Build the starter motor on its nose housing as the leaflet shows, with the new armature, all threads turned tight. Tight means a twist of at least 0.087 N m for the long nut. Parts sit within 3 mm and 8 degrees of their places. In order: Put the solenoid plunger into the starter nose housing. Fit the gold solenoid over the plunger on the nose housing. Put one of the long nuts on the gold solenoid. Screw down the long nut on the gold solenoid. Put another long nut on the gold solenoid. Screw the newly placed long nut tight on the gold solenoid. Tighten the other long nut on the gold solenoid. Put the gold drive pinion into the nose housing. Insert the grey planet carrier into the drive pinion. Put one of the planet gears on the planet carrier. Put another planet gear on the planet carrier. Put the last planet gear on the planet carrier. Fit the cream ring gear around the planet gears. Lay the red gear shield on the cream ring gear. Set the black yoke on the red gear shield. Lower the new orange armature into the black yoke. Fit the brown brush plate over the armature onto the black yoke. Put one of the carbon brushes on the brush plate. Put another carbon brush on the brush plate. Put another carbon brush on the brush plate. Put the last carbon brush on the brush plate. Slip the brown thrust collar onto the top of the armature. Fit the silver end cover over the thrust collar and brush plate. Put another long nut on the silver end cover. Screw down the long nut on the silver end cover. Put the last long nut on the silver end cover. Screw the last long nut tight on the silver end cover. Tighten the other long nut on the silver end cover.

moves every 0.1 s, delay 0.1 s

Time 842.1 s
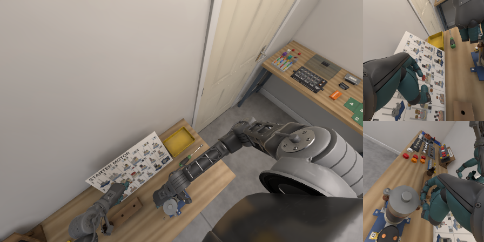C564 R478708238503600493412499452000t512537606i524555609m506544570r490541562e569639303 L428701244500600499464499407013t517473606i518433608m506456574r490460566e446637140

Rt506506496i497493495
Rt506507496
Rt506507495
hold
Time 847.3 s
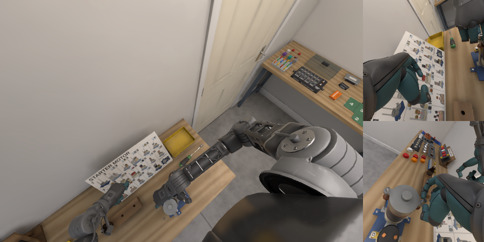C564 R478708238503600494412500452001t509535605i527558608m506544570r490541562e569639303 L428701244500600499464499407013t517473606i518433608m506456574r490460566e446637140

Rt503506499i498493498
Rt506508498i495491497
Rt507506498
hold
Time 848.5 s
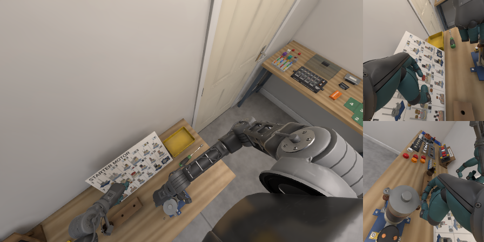C564 R478708238503600493412499452000t515537606i521557609m506544570r490541562e569639303 L428701244500600499464499407013t517473606i518433608m506456574r490460566e446637140

Rt501503498i501496497
Rt499499499i502501499
Rt498497499i502503499
Rt499498500
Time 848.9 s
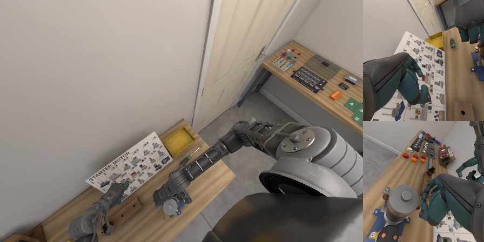C564 R478708238503600494412500452001t514535605i522558608m506544570r490541562e569639303 L428701244500600499464499407013t517473606i518433608m506456574r490460566e446637140

Rt501498500i498502500
Rt503499500i497502500
Rt504499500i497501500
Rt499500500i501500500
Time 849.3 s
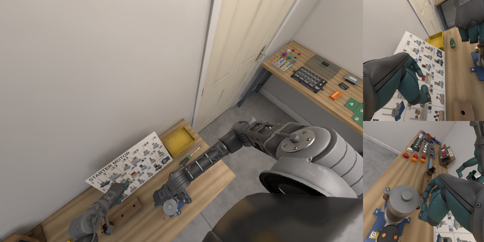C564 R478708238503600494412500452004t517534605i520561608m506544570r490541562e569639303 L428701244500600499464499407013t517473606i518433608m506456574r490460566e446637140

Rt500499501i499501500m500499503r500499502
Rt501498501i498501500m500499504r500499504
Rt502501501i498498500
Rt501504501i500495500
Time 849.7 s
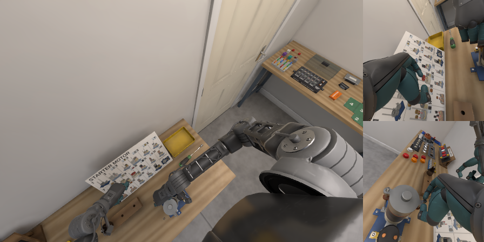C564 R478708238503600494412500452005t517533606i518561608m506543574r490540566e569639303 L428701244500600499464499407013t517473606i518433608m506456574r490460566e446637140

Ri500495500
Rt500503500i500495500
Rt500499499i500499499
Rt500501498i501497498m500500499r500500498
Rt500504497i501495496m500500497r500500497
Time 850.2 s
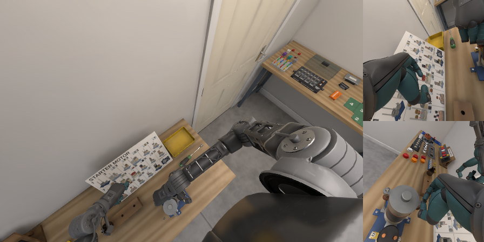C564 R478708238503600494412500452000t518535606i519558608m506543573r490540565e569639303 L428701244500600499464499407013t517473606i518433608m506456574r490460566e446637140

Ri501494497r500500497
Rt501505498i501493497m500500497r500500497
Rm500500497r500500497
Rm500500497r500500497
Rm500500497r500500497
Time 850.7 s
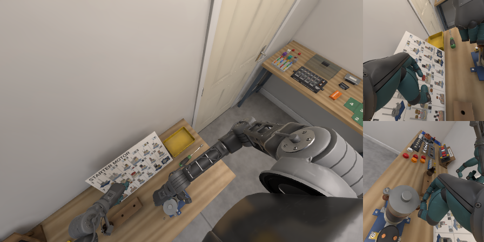C564 R478708238503600494412499452000t518536606i518557608m506543569r490540561e569639303 L428701244500600499464499407013t517473606i518433608m506456574r490460566e446637140

Rm500500497r500501497
Rm500500497r500501497
hold
Rm500501498r500501498
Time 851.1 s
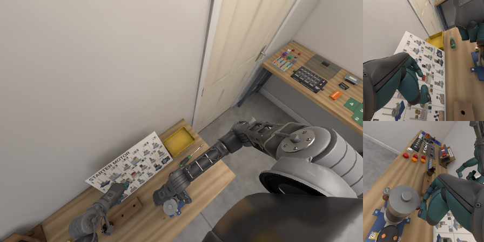C564 R478708238503600494412499452000t518536606i518557608m506544564r490542556e569639303 L428701244500600499464499407013t517473606i518433608m506456574r490460566e446637140

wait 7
Ri501495498m500500501r500500501
Rt500499499i500503499m500500502r500499502
Rt500497500i501505500m500500503
Rt497498500i503504500m500500503r500499502
Rt493499500i506500500r500500502
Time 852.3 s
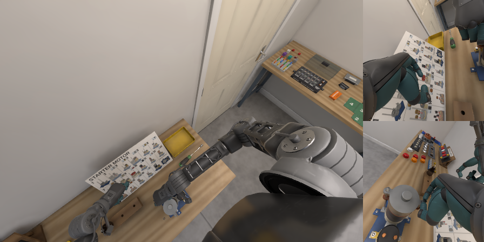C564 R478708238503600494412500452003t518534605i519561608m506544566r490541558e569639303 L428701244500600499464499407013t517473606i518433608m506456574r490460566e446637140

Rt490501500i508497500m500500502r500500502
Rt492502500i506496500r500500502
Rt498504500i502495500
Rt503507499i497493498m500500501
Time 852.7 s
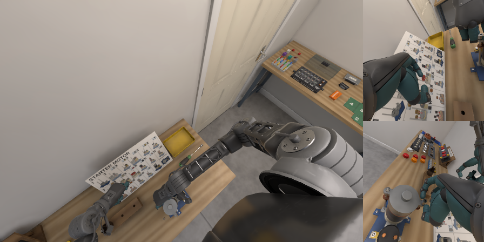C564 R478708238503600494412500452001t507535605i528558608m506544569r490541560e569639303 L428701244500600499464499407013t517473606i518433608m506456574r490460566e446637140

Rt507509498i495491497r500500501
Rt507506498m500500501
Ri496494497
Rm500500501
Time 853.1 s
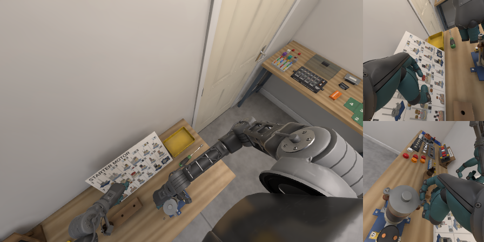C564 R478708238503600494412499452000t511538606i526555609m506544570r490541561e569639303 L428701244500600499464499407013t517473606i518433608m506456574r490460566e446637140

Rt506506497i496494496
Rt506506496
Rt506506496i496494496
Rt506507495
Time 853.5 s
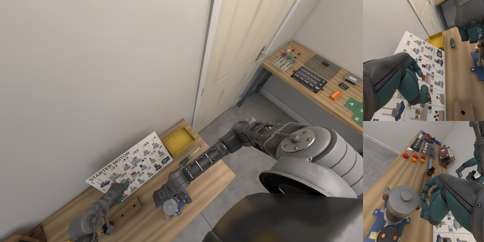C564 R478708238503600494412499452000t514537607i523556609m506544570r490541561e569639303 L428701244500600499464499407013t517473606i518433608m506456574r490460566e446637140

Rr500500501
Rt504507496
Rt502499500i499500499
Rt502498499i499503499
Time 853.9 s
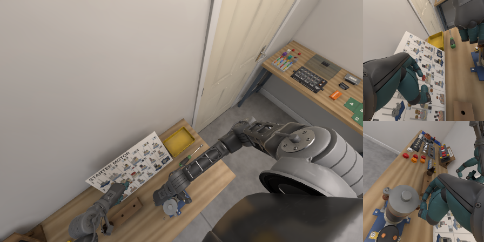C564 R478708238503600493412499452000t518536606i519557609m506544570r490541562e569639303 L428701244500600499464499407013t517473606i518433608m506456574r490460566e446637140

Rt501497499i498505499
Rt499498500i501503500
Rt494499500i505501500
Rt490501500i508498500
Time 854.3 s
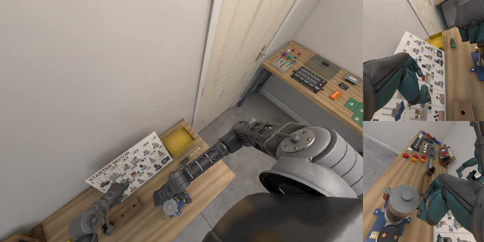C564 R478708238503600494412500452004t518534606i519561608m506544570r490541562e569639303 L428701244500600499464499407013t517473606i518433608m506456574r490460566e446637140

Rt490502500i508496500
Rt494503500i504495500
Rt501506500i500494499
Rt505508498i495492497
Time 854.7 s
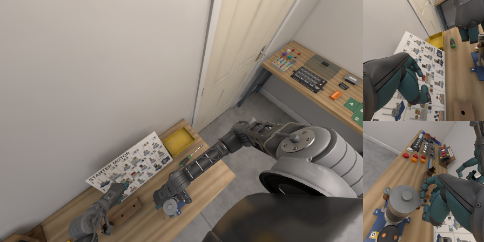C564 R478708238503600494412500452000t508536606i528557608m506544570r490541562e569639303 L428701244500600499464499407013t517473606i518433608m506456574r490460566e446637140

Rt507509498i495492497
Rt506505498i496494497
hold
Rt506505497
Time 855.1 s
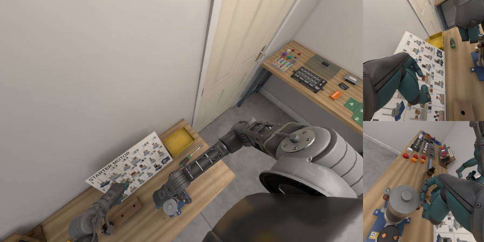C564 R478708238503600494412499452000t511539607i525555609m506544570r490541562e569639303 L428701244500600499464499407013t517473606i518433608m506456574r490460566e446637140

Rt506506496i496494495
Rt507506496
hold
Rt506507496i498493496
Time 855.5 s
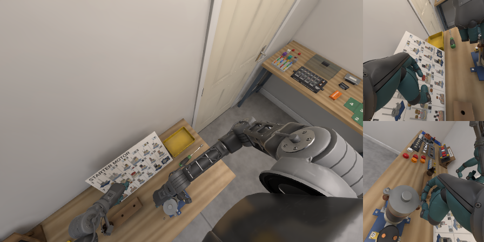C564 R478708238503600494412499452000t515537606i522557609m506544570r490541562e569639303 L428701244500600499464499407013t517473606i518433608m506456574r490460566e446637140

hold
hold
Rt501498500i499502500
Rt501497499i499505500
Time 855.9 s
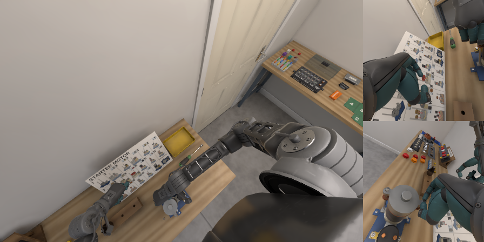C564 R478708238503600493412499452000t518536606i519557609m506544570r490541562e569639303 L428701244500600499464499407013t517473606i518433608m506456574r490460566e446637140

hold
Rt496498500i503502500
Rt492500500i508499499
Rt489502500i509496499
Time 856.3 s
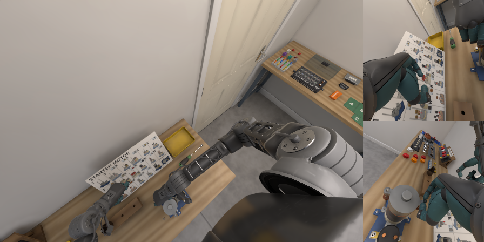C564 R478708238503600494412500452004t516533606i520561609m506544570r490541562e569639303 L428701244500600499464499407013t517473606i518433608m506456574r490460566e446637140

Rt493503500i506495500
Rt498505500i501494500
Rt504507499i497493498
Rt506509497i494492496
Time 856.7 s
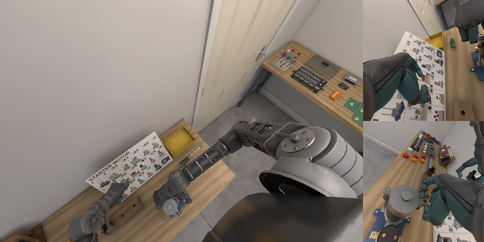C564 R478708238503600494412500452000t508538606i527555608m506544570r490541562e569639303 L428701244500600499464499407013t517473606i518433608m506456574r490460566e446637140

Rt506505498
Ri496494497
Rt507505497
Ri497494496
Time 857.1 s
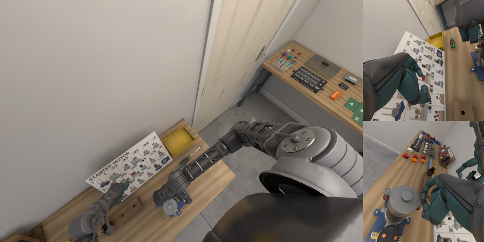C564 R478708238503600493412499452000t511538607i524555609m506544570r490541562e569639303 L428701244500600499464499407013t517473606i518433608m506456574r490460566e446637140

Rt506506496
Rt506506496
Ri498493496
Rt505507496
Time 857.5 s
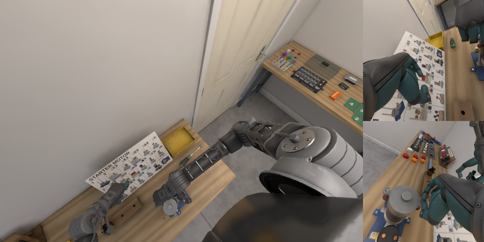C564 R478708238503600494412499452000t516537606i521557609m506544570r490541562e569639303 L428701244500600499464499407013t517473606i518433608m506456574r490460566e446637140

hold
Rt502499499i500501499
Rt501498499i499504499
Rt501497499i500505499
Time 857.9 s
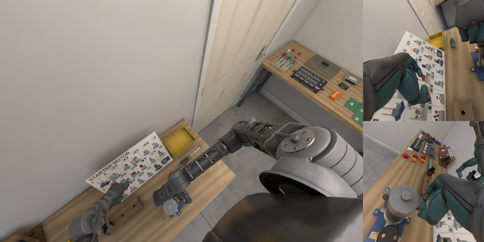C564 R478708238503600494412499452001t519535606i518558608m506544570r490541562e569639303 L428701244500600499464499407013t517473606i518433608m506456574r490460566e446637140

Rt498498500i502503500
Rt493499500i506500500
Rt490501500i509497500
Rt490503500i507496500
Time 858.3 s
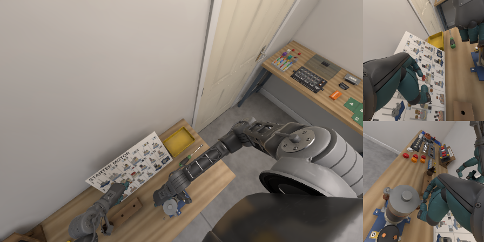C564 R478708238503600494412500452004t514533605i523561608m506544570r490541562e569639303 L428701244500600499464499407013t517473606i518433608m506456574r490460566e446637140

Rt496504500i503495500
Rt502506499i498493498
Rt506508498i495491497
Rt507506498i495493497
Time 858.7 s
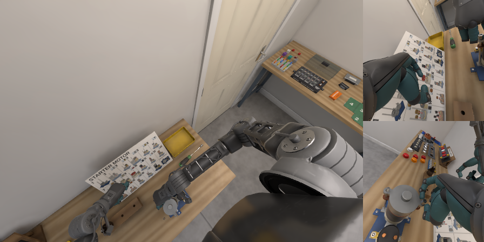C564 R478708238503600494412499452000t510539605i527554607m506544570r490541562e569639303 L428701244500600499464499407013t517473606i518433608m506456574r490460566e446637140

Rt506505499
Rt506505498
Rt506506497i497494496
Rt506506496i496494496
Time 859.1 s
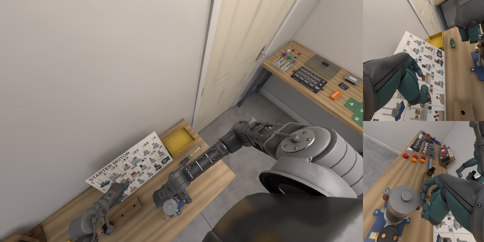C564 R478708238503600494412499452000t512538607i525555609m506544570r490541562e569639303 L428701244500600499464499407013t517473606i518433608m506456574r490460566e446637140

Rt506506496
Rt506506496
Rt505507496i498493496
Rt505507496
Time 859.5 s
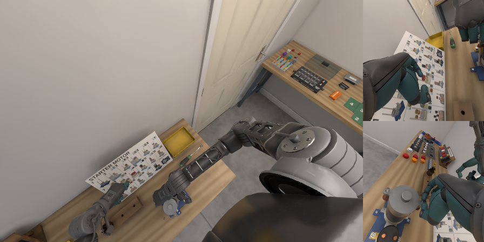C564 R478708238503600493412499452000t516536606i521556609m506544570r490541562e569639303 L428701244500600499464499407013t517473606i518433608m506456574r490460566e446637140

Rt502500499i498500499
Rt502498499i500503499
Rt501497499i499505499
Rt500498500i501504500
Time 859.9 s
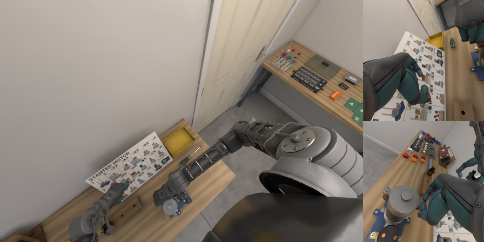C564 R478708238503600494412500452002t519535606i518559608m506544570r490541562e569639303 L428701244500600499464499407013t517473606i518433608m506456574r490460566e446637140

Rt495499500i504501500
Rt491501500i508498500
Rt490502500i509496500
Rt493503500i505496500
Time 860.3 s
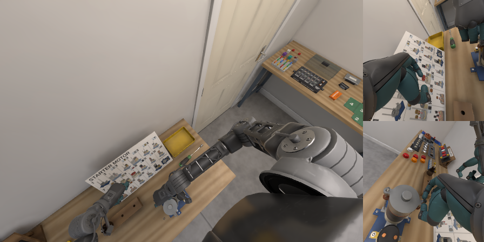C564 R478708238503600494412500452003t512534605i525560608m506544570r490541562e569639303 L428701244500600499464499407013t517473606i518433608m506456574r490460566e446637140

Rt499505500i500494499
Rt505508499i496492498
Rt507509498i495491497
Rt506505498i496494497
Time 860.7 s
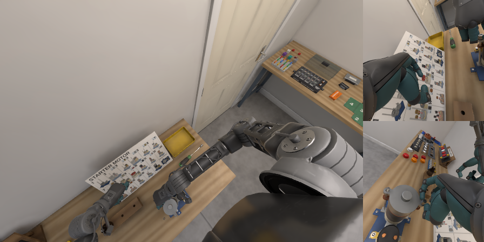C564 R478708238503600494412499452000t510539606i526554608m506544570r490541562e569639303 L428701244500600499464499407013t517473606i518433608m506456574r490460566e446637140

hold
Rt507505497i496494496
Ri496494496
Rt507506496i496494496
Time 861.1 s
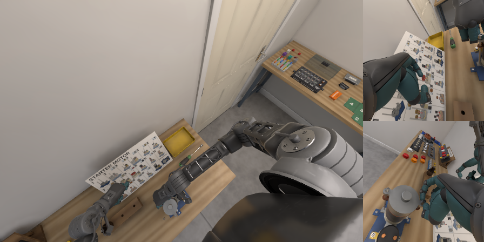C564 R478708238503600494412499452000t512538607i525555609m506544570r490541562e569639303 L428701244500600499464499407013t517473606i518433608m506456574r490460566e446637140

Rt507506496i496494496
hold
Rt506507496i498493496
hold
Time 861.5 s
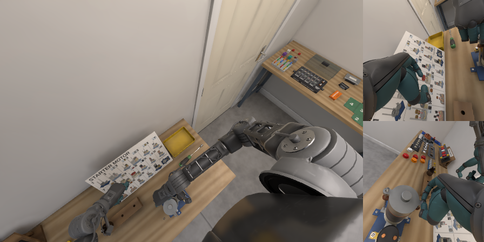C564 R478708238503600493412499452000t517536606i520557609m506544570r490541562e569639303 L428701244500600499464499407013t517473606i518433608m506456574r490460566e446637140

Rt501498499i498501499
Rt501497499i499504499
Ri499505499
Rt497498500i502503500
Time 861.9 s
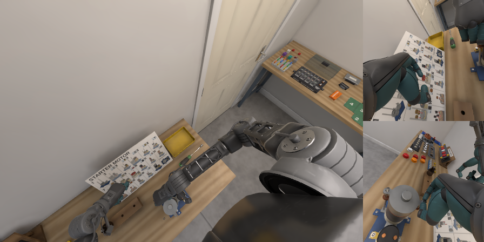C564 R478708238503600494412500452003t519534605i518559608m506544570r490541562e569639303 L428701244500600499464499407013t517473606i518433608m506456574r490460566e446637140

Rt492500500i506500500
Rt489501500i509497500
Rt491503500i507496500
Rt497504500i502495500
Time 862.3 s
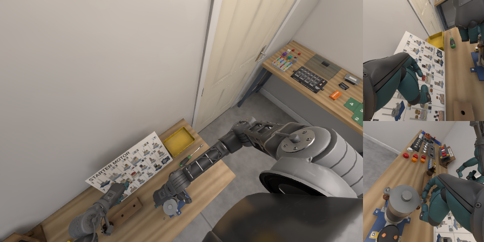C564 R478708238503600494412500452003t509534605i526559608m506544570r490541562e569639303 L428701244500600499464499407013t517473606i518433608m506456574r490460566e446637140

Rt503507499i497493498
Rt507509498i495491497
Rt507506498
hold
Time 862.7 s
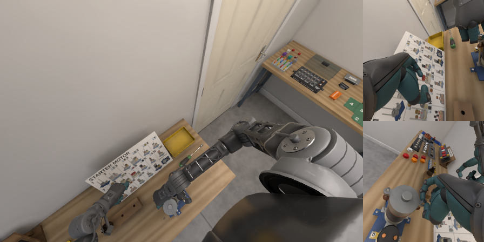C564 R478708238503600494412499452000t510539606i525555608m506544570r490541562e569639303 L428701244500600499464499407013t517473606i518433608m506456574r490460566e446637140

Rt506505497
Rt506505497i496494496
Rt507506497
Rt507506496i496494495
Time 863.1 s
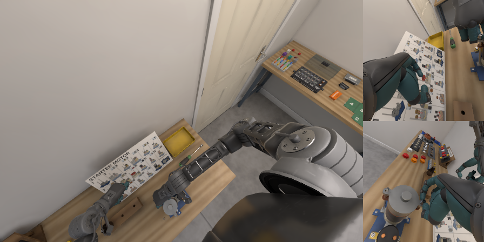C564 R478708238503600494412499452000t513537607i524556609m506544570r490541562e569639303 L428701244500600499464499407013t517473606i518433608m506456574r490460566e446637140

hold
Rt505507496i498493496
hold
Rt502499500i498500500
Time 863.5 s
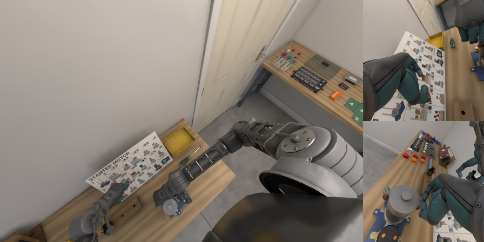C564 R478708238503600493412499452000t517537606i520557609m506544570r490541562e569639303 L428701244500600499464499407013t517473606i518433608m506456574r490460566e446637140

Rt502498499i499503499
Rt502497499i499505499
Rt499498499i501503499
Rt494499500i505501500
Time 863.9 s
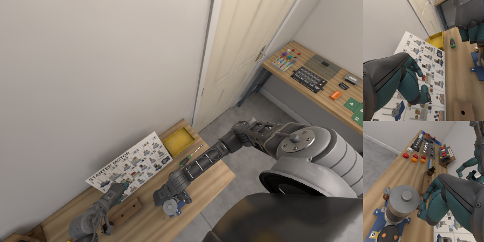C564 R478708238503600494412500452003t519534605i518561608m506544570r490541562e569639303 L428701244500600499464499407013t517473606i518433608m506456574r490460566e446637140

Rt490501500i509498500
Rt490502500i508496500
Rt494503500i504495500
Rt501506500i499494499
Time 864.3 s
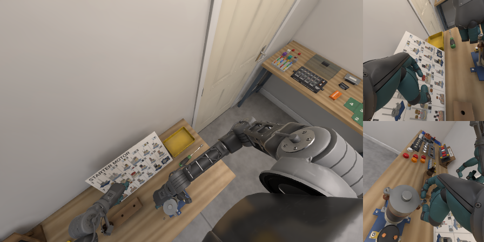C564 R478708238503600494412500452001t508535605i528558608m506544570r490541562e569639303 L428701244500600499464499407013t517473606i518433608m506456574r490460566e446637140

Rt505508498i495492497
Rt507508498i495492497
Rt506505498i496494497
hold
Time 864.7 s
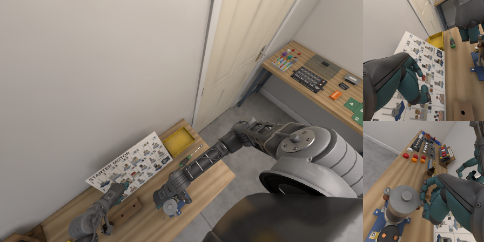C564 R478708238503600493412499452000t510539606i525555608m506544570r490541562e569639303 L428701244500600499464499407013t517473606i518433608m506456574r490460566e446637140

Rt506505497
Rt506506496i496494496
Rt506506496
Rt507506496
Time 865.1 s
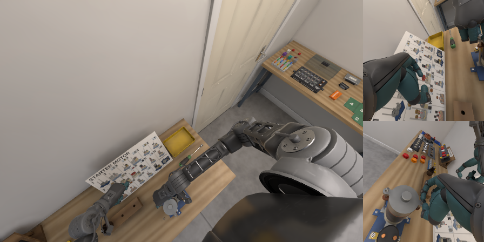C564 R478708238503600493412499452000t514537607i522556609m506544570r490541562e569639303 L428701244500600499464499407013t517473606i518433608m506456574r490460566e446637140

Rt506507496i499493496
Ri499493496
hold
Rt502498499i499502499
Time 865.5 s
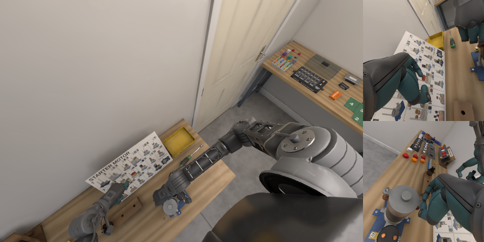C564 R478708238503600493412499452000t518536606i519557609m506544570r490541562e569639303 L428701244500600499464499407013t517473606i518433608m506456574r490460566e446637140

Rt501497499i499505499
hold
Rt496498500i503502500
Rt492500500i508499500
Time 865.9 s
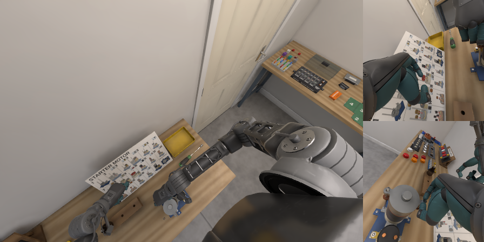C564 R478708238503600494412500452004t519534605i518561608m506544570r490541562e569639303 L428701244500600499464499407013t517473606i518433608m506456574r490460566e446637140

Rt489502500i509496500
Rt492503500i506495500
Rt498505500i501495500
Rt504507499i497493498
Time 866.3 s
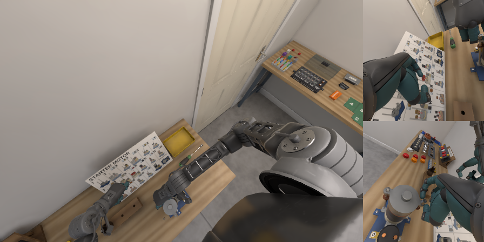C564 R478708238503600494412500452000t508536605i528557608m506544570r490541562e569639303 L428701244500600499464499407013t517473606i518433608m506456574r490460566e446637140

Rt507509498i495491497
Rt506505498i496494497
hold
Rt506505497
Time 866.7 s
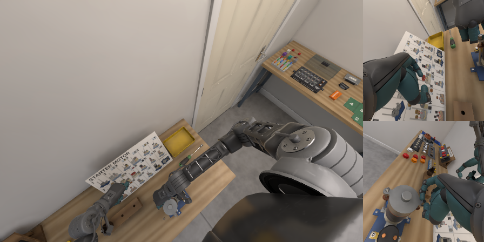C564 R478708238503600494412499452000t510539606i526554608m506544570r490541562e569639303 L428701244500600499464499407013t517473606i518433608m506456574r490460566e446637140

Rt507505497i496494496
Ri495494496
Rt507506496
Rt506507496i497493496
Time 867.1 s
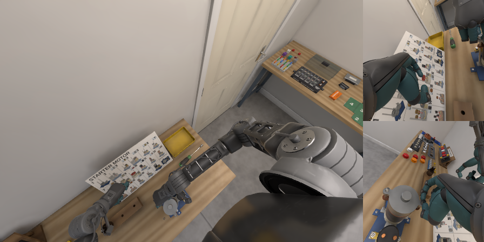C564 R478708238503600493412499452000t514537607i522556609m506544570r490541562e569639303 L428701244500600499464499407013t517473606i518433608m506456574r490460566e446637140

Rt505507496i499493496
Rt504508496
Rt501499499i499501499
Rt502498499i499504499
